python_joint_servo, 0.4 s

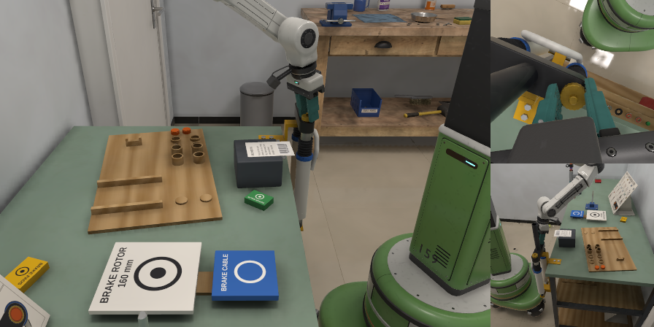R joints 47 85 131 115 -65 -43 -1, 238 -306 110, -24 -4 -97, -16 99 0, 30. Torso joints 596. Base. Camera 840 590 558, -36 -79 -49, -91 42 0
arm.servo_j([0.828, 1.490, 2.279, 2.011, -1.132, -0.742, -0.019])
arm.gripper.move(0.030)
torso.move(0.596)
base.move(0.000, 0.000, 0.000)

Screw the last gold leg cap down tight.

arm.servo_j([0.826, 1.489, 2.278, 2.008, -1.132, -0.742, -0.020])
arm.gripper.move(0.045)
